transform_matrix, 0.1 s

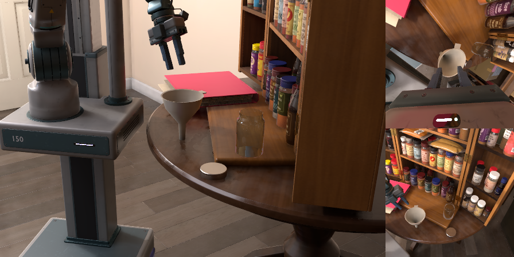R -28 347 190, 34 33 -88, 37 81 45, 38. Camera 1353 646 554, -91 -16 -37, -18 98 1
matrix: -0.866 0.371 0.336 -0.028 0.477 0.815 0.330 0.347 -0.151 0.446 -0.882 0.190; gripper: 0.038

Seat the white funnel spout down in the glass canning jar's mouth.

matrix: -0.844 0.493 0.213 -0.024 0.537 0.786 0.308 0.332 -0.015 0.374 -0.927 0.178
